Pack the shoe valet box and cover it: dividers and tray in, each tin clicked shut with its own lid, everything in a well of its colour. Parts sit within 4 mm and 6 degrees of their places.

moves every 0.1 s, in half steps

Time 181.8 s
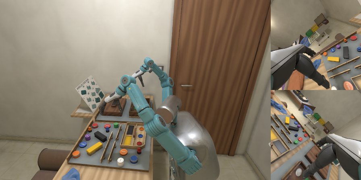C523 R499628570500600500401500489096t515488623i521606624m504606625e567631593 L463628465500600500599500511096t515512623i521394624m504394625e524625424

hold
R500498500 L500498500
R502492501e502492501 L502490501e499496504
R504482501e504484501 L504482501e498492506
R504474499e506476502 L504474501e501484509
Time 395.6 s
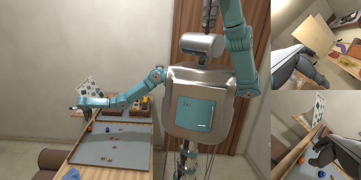C523 R405678523500600500508500600032t515523624i524570625m507570625e476630503 L552507375492598482538520590096t515512623i521394624m504394625e606521426

R498506499 L500504500e498508495
R498518499e501520492 L501518498e492528487
R500534500e501540485 L499536497e487550476
R501546498e502550482 L499550497e481568464
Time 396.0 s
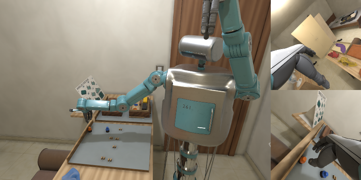C523 R405683523500600500508500600032t515523624i524570625m507570625e476634501 L552512374492598482537520590096t515512623i521394624m504394625e604526423

R499548497e500550481 L500550500e483566469
R501540498e500548481 L502542501e496546492
R502526501e501536484 L503526503e504522508
Re500516487 L502508505e504506506
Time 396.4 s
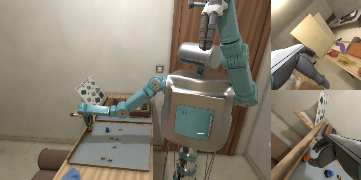C523 R405690523500600500508500600032t515523624i524570625m507570625e477644498 L552520375492598482538520590096t515512623i521394624m504394625e602537420

hold
R500500500
hold
hold
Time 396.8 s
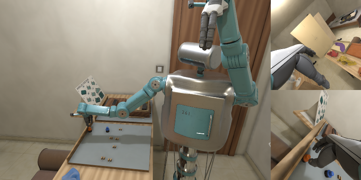C523 R405690523500600500508500600032t515523624i524570625m507570625e477644497 L552519375492598482537520591096t515512623i521394624m504394625e602537420

R499526502502502501500t500505500i500496500m500496500
R499548502m500495500
R498548499500502500500t500505500i500496500m500495500
R498534499t500504500i500495500m500495500
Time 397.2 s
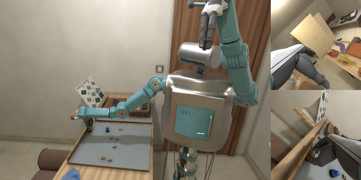C523 R405698523500600500509500600023t515528624i524566625m507565625e476644496 L552519375492598482538520591096t515512623i521394624m504394625e602537420

R500518500t500504500m500495500
Rt500504500i500495500m500495500
Rt500504500i500495500m500495500
Rt500499500i500495500m500500499
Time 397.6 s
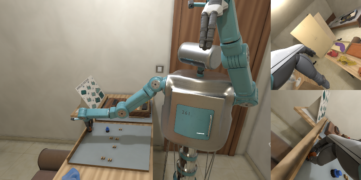C523 R405700523500600500509500600015t516531625i524560625m507562626e476643496 L552519375492598482538520591096t515512623i521394624m504394625e602537420

Ri500495500m500500499
R500502500i500495500
hold
Rt500505499i500499499m500499500
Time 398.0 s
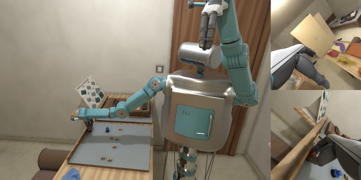C523 R405700523500600500509500600015t515529625i524556626m507562625e476643496 L552519375492598482538520591096t515512623i521394624m504394625e602537420

Rt500506499
Rt500507499m500498500
Rt500505499i499498499
hold
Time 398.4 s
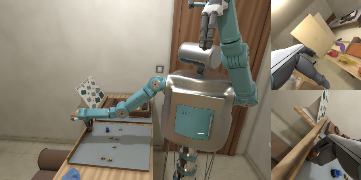C523 R405700523500600500509500600013t515531624i524558625m507562626e476643496 L552519375492598482537520591096t515512623i521394624m504394625e602537420

Rm499497498
Rt501504499
hold
Rm500497499
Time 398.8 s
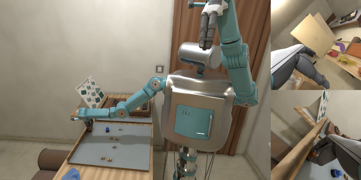C523 R405700523500600500509500600012t515532624i524558625m506560624e476643496 L552519375492598482538520591096t515512623i521394624m504394625e602537420

R501502503t501503499m500500501
hold
R500498500
R500492500
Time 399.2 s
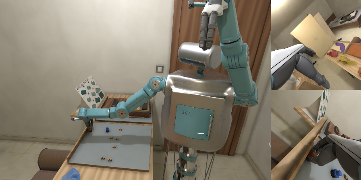C523 R405699524500600500509500600012t515532624i524558625m506560625e476644496 L552519375492598482538520591096t515512623i521394624m504394625e602537420

R500484500
R500478500
R500458500
R500432500
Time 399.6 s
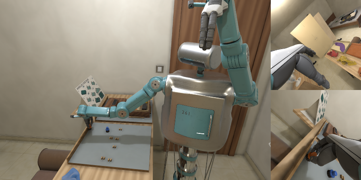C523 R405692524500600500509500600012t515532624i524558625m506560625e476644497 L552519375492598482538520591096t515512623i521394624m504394625e602537420

R500414500
R500408500
R500428500
R499464502t501504499
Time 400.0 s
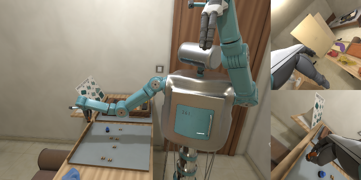C523 R405676523500600500509500600012t515532624i524558625m506560625e475642498 L552519375492598482537520591096t515512623i521394624m504394625e602537420

hold
hold
hold
B500500496
B500500483
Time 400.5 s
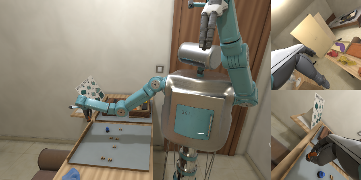C523 R405676524500600500510500600012t515532624i524558625m506560625e475642498 L552519375492598482538520590096t515512623i521394624m504394625e602537420

B499500466
B498500450
B498500440
B499500436
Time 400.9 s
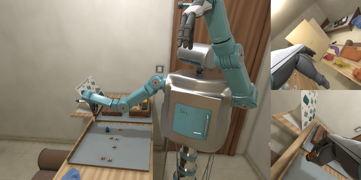C523 R413676550500600500523500597012t515532624i524558625m506560625e479642515 L538519382489598483550520584096t515512623i521394624m504394625e594537419

B499500438
B499500445
B499500457
B499500474
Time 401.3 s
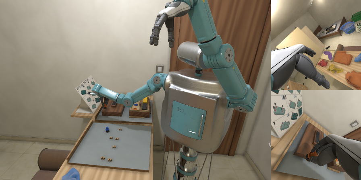C523 R428676580500600500539500592012t515532624i524558625m506560625e487642534 L523519393487598485563520575096t515512623i521394624m504394625e585537420

hold
hold
hold
hold
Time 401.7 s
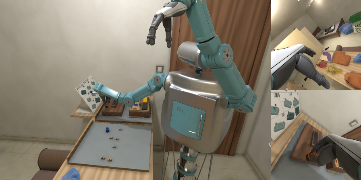C523 R430676582500600500541500591012t515532624i524558625m506560625e488642535 L522519394486598485564520574096t515512623i521394624m504394625e584537421

hold
R500500500
hold
hold
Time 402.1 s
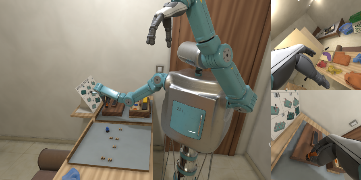C523 R430676582500600500541500591012t515532624i524558625m506560625e488642535 L522519394486598485565520574096t515512623i521394624m504394625e584537421

hold
R517502519500494500500
R536504538500486500500
R554506552500478500500
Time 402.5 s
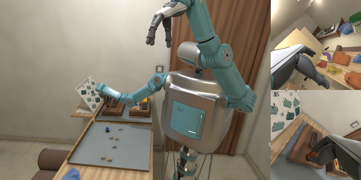C523 R434676586500600500536500593012t515532624i524558625m506560625e492645537 L522519394486598485565520574096t515512623i521394624m504394625e584537421

R566506561500472500500i499496499m500499499
R577506558500468500500t501504499
R582504550502468501500t501505499
R586504540502468501500i499495499
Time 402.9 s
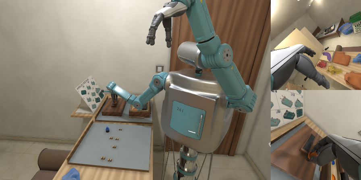C523 R449677598499600500514500599011t515532624i523558625m506559624e508654543 L522519394486598485565520574096t515512623i521394624m504394625e584537421

R587502530501466498500e597532519
R590500516501466498500m500499500
R592498504500468500500
R592500492500468500500
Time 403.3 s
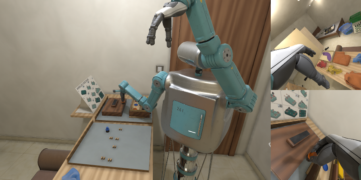C523 R468677602499600501489499599011t515532624i523557626m506559624e529661545 L522519394486598485565520574096t515512623i521394624m504394625e584537420

R593500481500468500500
R591500470500468500500
R586500464500470500500
R572500463500476500500
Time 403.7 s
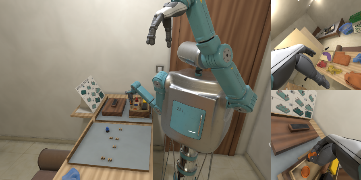C523 R488677596499600501466499594011t515532624i523557626m506559625e551664539 L522519394486598485565520574096t515512623i521394624m504394625e584537420

R555500468498482499500e548506459
R530500481e517508470
R508502494e500504487
R500502500501500498500
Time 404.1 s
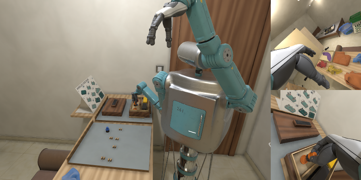C523 R495677592499600500459499591011t515532624i523557626m506559625e558665533 L522519394486598485565520574096t515512623i521394624m504394625e584537421

hold
R500500500
R499502502497500501500
R499520502489500509500e489508482
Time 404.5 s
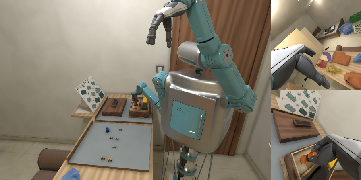C523 R495678592499600500458499591011t515532624i523557626m506559625e558665533 L522519394486598485565520574096t515512623i521394624m504394625e584537420

R501538503482500515500e479514468
R501540503481500512500e479512474
R501528504482500509500e481506489
R501518504e481504493
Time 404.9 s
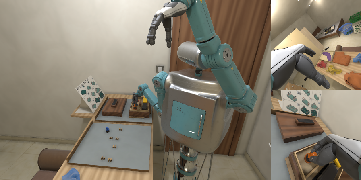C523 R495684592491599488458507591011t515532624i523557626m506559625e554667528 L522519394486598485565520574096t515512623i521394624m504394625e584537421

R501514504e485504488
R504508508e484504492
R505506510503500499500e484504492
R501506503512500496500e481508474
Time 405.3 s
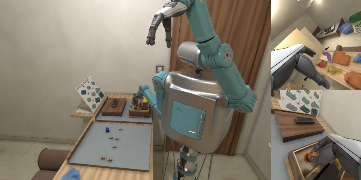C523 R496687594490599486458509590011t515532624i523557626m506559625e550668526 L522519394486598485565520574096t515512623i521394624m504394625e584537421

R496506492522500491500e480510453
R496504486522500491500e484508448
R498504489517500493500e489504458
R498504493510500497500
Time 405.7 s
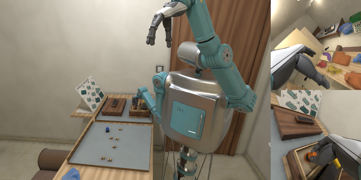C523 R495688592495600500458498591011t515532624i523557626m506559625e547670517 L522519394486598485565520574096t515512623i521394624m504394625e584537420

hold
hold
hold
R500500500t501504499i500497499e492502497
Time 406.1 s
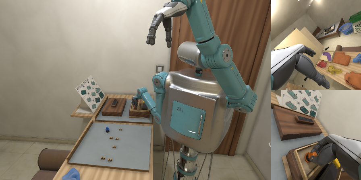C523 R495688592496600502458496591011t515532624i523557626m506559625e547670516 L522519394486598485565520574096t515512623i521394624m504394625e584537420

Rt500501500i500499500e484502492
R500498500t500499500i500501500m500501500
R500496500t500498500i500501500m500502500e482500492
R500494500t500498500i500502500m500503500e477502492
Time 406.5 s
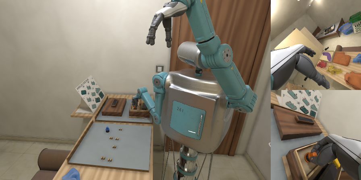C523 R495687592496600502458497591013t515531624i524558626m506560625e544670515 L522519394486598485565520574096t515512623i521394624m504394625e584537420

R500492500t500498500i500503500m500503500e479502493
Rt500495500i500508500m500506500
Rt500493500i500511500m500507501
Rt500495500m500506501
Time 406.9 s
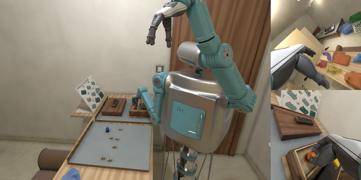C523 R495686592496600502458497591024t515526624i524565626m506566625e541670514 L522519394486598485565520574096t515512623i521394624m504394625e584537421

hold
R500498500m500502500 L500498500
R500488500e507488505 L502488501e500490500
R500472500i500500499e514472509 L501472503e502474501
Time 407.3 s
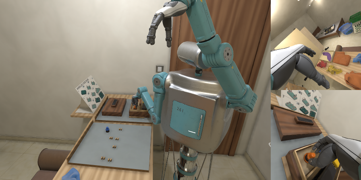C523 R495685592496600502458497591031t515524624i524570626m506569625e542669514 L522518394486598485565520574096t515512623i521394624m504394625e585536421

R500460500e518458510 L499458502e516448516
R500454500e517456512 L500452500e527434526
R500456500e518454510 L500454500e516444514
R500466500e516462508 L498466499e500466500
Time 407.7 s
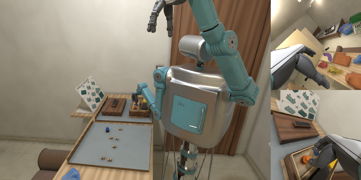C523 R495676592496600502458497591031t515523624i524570625m506570625e545660516 L522509395486598485565520574096t515512623i521394624m504394625e588524425

R500484500e513480506 L495484496e498484499
Re507496505 Le502496501
hold
hold
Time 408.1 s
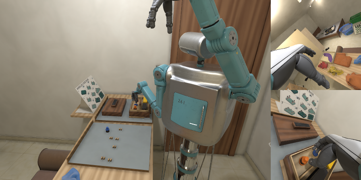C523 R495674592496600502458497591031t515523624i524570625m506570625e547657517 L522507394486598485565520574096t515512623i521394624m504394625e588522424

R500498500
R496500501
R475506500500494500500e472502497 L500500500
R449514499500486500500e463500504 Le500500500
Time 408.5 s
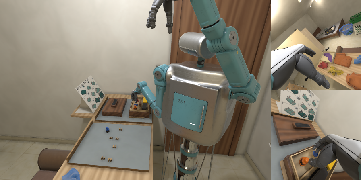C523 R493675592496600502457497590031t515523624i524570625m506570625e545657517 L522507394486598485565520574096t515512623i521394624m504394625e589521425

R422522499500480500500e466498518
R405528495501474498500
R398530490501468498500
R398530484500466500500
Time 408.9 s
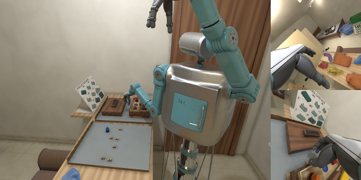C523 R474680591497600501441497580031t515523624i524570625m506570625e537657522 L522507394486598485565520574096t515512623i521394624m504394625e588522424

R400530476500466500500
R404530467500464500500
R411530457500462500500
R422526450500462500500
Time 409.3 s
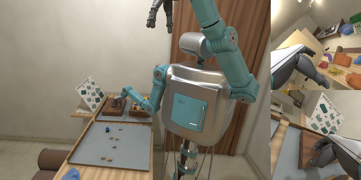C523 R454687584498600500422498562031t515523624i524570625m506570625e530655527 L522507394486598485565520574096t515512623i521394624m504394625e588522424

R433522443500462500500
R440518435500462500500
R451516426498462499500
R460512421500462500500
